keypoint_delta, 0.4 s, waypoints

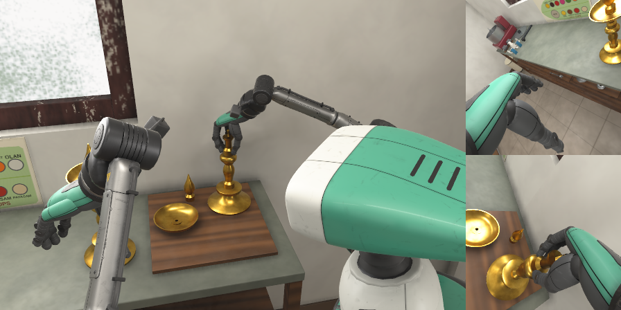R -18 583 1050, 1 100 0, -83 1 56, 23, tips 16 28 124, 24 65 125, 6 67 125, -10 42 56, -22 41 51. L -220 431 487, 0 100 0, 94 0 -35, 96, tips 15 12 123, 21 -106 124, 4 -106 125, -13 -107 122, -28 -104 102. Base. Camera 1568, 0 50 87, 100 1 0

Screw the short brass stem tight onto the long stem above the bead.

R499500502478501498525501499t502517495i499494498m500492497r500501500l501500500 L500500500 B500500500
